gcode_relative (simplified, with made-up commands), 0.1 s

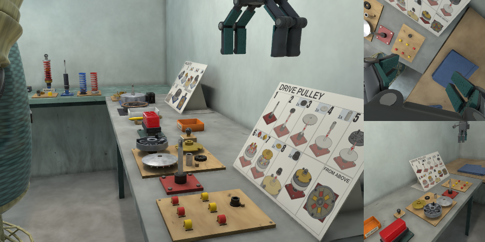R 513 -525 1164, 0 0 -100, 0 -100 0, 112. Camera 122 -948 1186, 49 84 -23, 87 -50 0

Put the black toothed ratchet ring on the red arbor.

G91 G1 X1.1 Y1.6 Z-3.2 A0.3 B0.4 C0.0 S112.0
